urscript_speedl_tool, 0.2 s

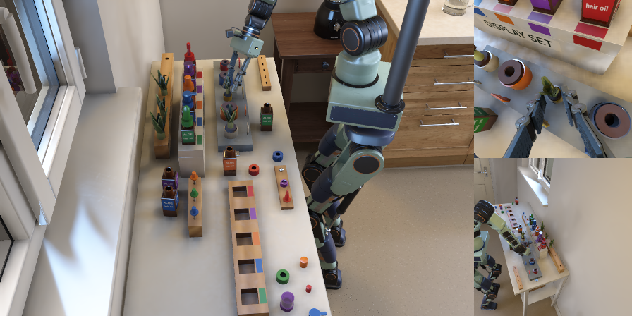R -18 986 1393, -36 83 -43, -69 7 72, 30. Base. Camera 1067, 0 69 72, 100 0 0

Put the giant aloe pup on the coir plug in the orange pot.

speedl(in_tool([0.000, 0.000, 0.002, 0.00, 0.00, 0.00]), a=5)
rq_move(200)
set_base([0.000, 0.000, 0.00])
